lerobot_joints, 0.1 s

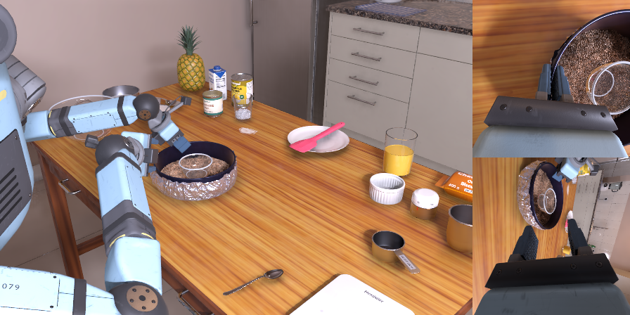R joints 64 -15 -90 99 -150 47 -48, 298 370 945, 11 88 -47, 8 46 88, 52. L joints -46 40 47 124 43 -67 -154, 315 676 820, 49 29 -82, 50 -87 0, 8. Torso joints 219. Camera 607 -621 1461, -9 88 -46, 100 9 -2
{"right_j1.pos": 64.4, "right_j2.pos": -15.4, "right_j3.pos": -90.0, "right_j4.pos": 98.9, "right_j5.pos": -149.7, "right_j6.pos": 47.5, "right_j7.pos": -47.8, "right_grip.pos": 56, "left_j1.pos": -45.9, "left_j2.pos": 40.4, "left_j3.pos": 46.9, "left_j4.pos": 123.6, "left_j5.pos": 42.8, "left_j6.pos": -67.4, "left_j7.pos": -154.4, "left_grip.pos": 8, "t1.pos": 218.9}

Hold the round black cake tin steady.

{"right_j1.pos": 64.5, "right_j2.pos": -15.4, "right_j3.pos": -90.0, "right_j4.pos": 98.8, "right_j5.pos": -149.6, "right_j6.pos": 47.5, "right_j7.pos": -47.8, "right_grip.pos": 56, "left_j1.pos": -43.9, "left_j2.pos": 42.2, "left_j3.pos": 46.5, "left_j4.pos": 120.3, "left_j5.pos": 44.2, "left_j6.pos": -67.0, "left_j7.pos": -155.5, "left_grip.pos": 0, "t1.pos": 218.5}
